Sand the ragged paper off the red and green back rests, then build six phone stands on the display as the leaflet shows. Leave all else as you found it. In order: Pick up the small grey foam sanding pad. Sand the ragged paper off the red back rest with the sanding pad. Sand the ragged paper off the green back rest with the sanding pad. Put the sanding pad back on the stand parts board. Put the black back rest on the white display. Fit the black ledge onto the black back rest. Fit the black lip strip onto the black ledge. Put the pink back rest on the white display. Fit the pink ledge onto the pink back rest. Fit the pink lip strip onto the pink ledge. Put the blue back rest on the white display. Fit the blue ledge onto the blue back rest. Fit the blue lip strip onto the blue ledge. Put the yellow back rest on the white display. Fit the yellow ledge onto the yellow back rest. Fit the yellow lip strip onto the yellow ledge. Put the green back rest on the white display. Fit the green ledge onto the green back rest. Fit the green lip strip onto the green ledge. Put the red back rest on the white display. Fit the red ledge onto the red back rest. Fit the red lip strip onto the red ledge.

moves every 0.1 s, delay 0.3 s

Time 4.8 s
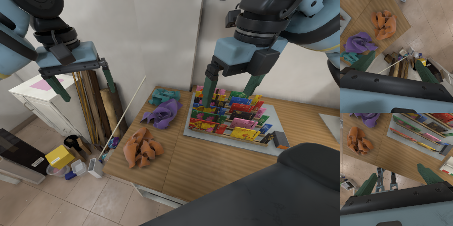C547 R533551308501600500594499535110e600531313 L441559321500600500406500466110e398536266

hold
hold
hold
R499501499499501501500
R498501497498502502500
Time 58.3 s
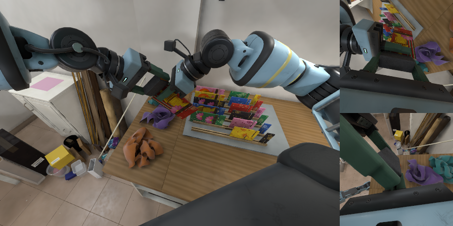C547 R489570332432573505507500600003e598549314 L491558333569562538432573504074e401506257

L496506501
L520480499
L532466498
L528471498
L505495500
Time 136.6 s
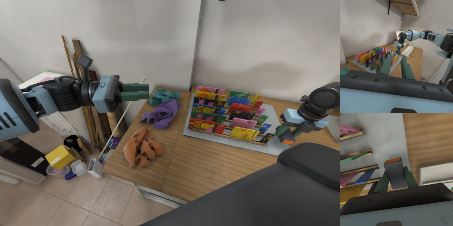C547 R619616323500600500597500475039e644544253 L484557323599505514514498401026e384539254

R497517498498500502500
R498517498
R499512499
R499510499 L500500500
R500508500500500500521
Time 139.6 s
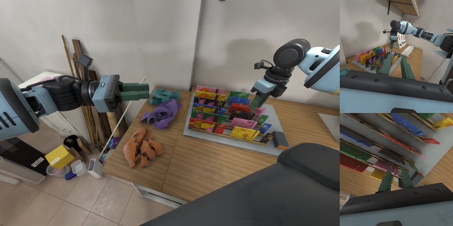C547 R584594346499600499587501548026e630544288 L484557323599505514514498401026e384538254

R473500519501483500500e478499524
R472500519501482500500
R473500519500482500500
R472498520501482500500
R473501518501482500500
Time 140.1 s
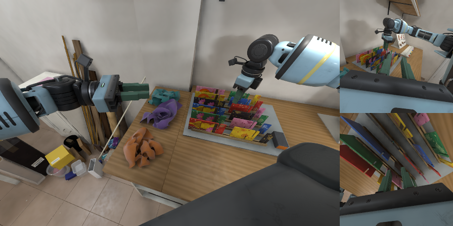C547 R569594357500600499566501575026e618543301 L484556322599505514514498401026e384538254

R478501515501483500500
R482501513500483500500
R483505512500486500500
R483510511501491500500
R487516508
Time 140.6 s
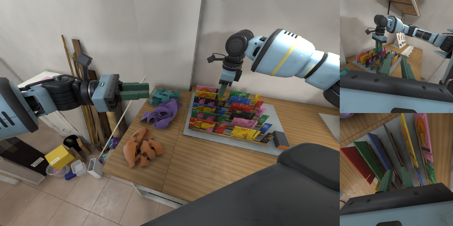C547 R555593366500600500537500593026e605543311 L484556322599505514514498401026e384538254

R493518505500499500500
R498512502
R499504501
hold
hold
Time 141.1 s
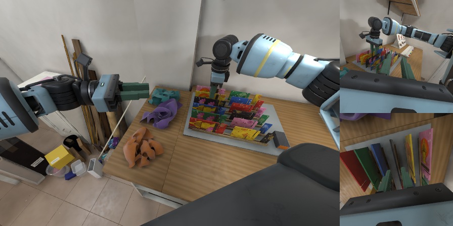C547 R549600371500600500525500597026e599546314 L484556322599505514514498401026e384538254

R500508500500500501500
R500515501
R500519501e499504500
R500519501
R500517501
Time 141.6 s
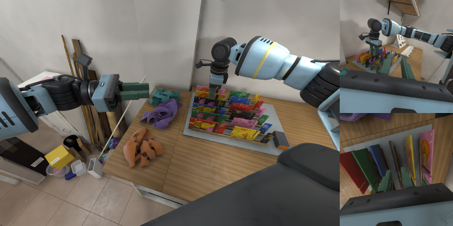C547 R548603371500600500525500597026e599548314 L484556322599505514514498401026e384538254

R500515500
R500508500
hold
hold
R500500500500500500474
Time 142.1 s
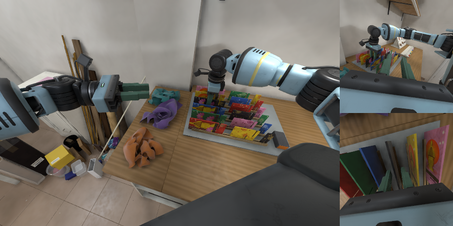C547 R548612372500600500525500597026e598550314 L484556322599505514514498401026e384538254

hold
hold
hold
hold
hold
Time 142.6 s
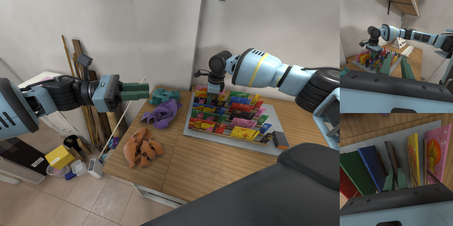C547 R548612372499600500525500597004e598550314 L484556322599505514514498401026e384538254

R500490500
R501479501
R501468501
R500460500
R498454498e499480501
R496453495e499479500
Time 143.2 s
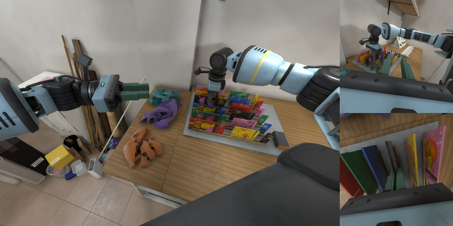C547 R549606372499600500526500597003e599548314 L484556322599505514514498401026e384538254

R491458491500499503500e501484499
R487466486500497507500e508490495
R485474483501495512500
R482479482501494515500
R479480479500494517500
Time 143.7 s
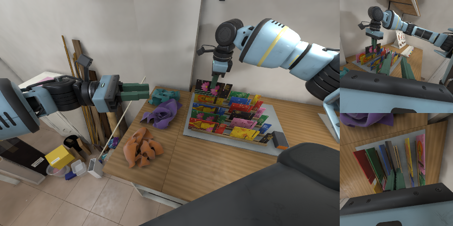C547 R546583369496600500524501597003e600539314 L484557323599505514514498401026e384539254

R476481476500494517500
R475480475501494517500
R476480474501494517500
R476479474500494517500
R476479474500493517500e512501491
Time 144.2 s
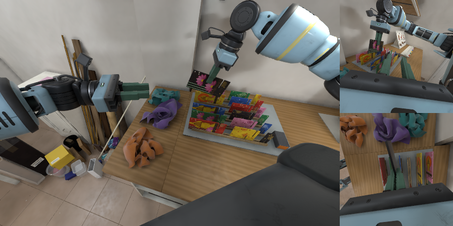C547 R534570357467595500512504599003e608540308 L484556322599505514514498401026e384538254

R476479474501493517500
R477478475501494517500
R476478474500494517500
R477479475500494517500
R479481477501493517500
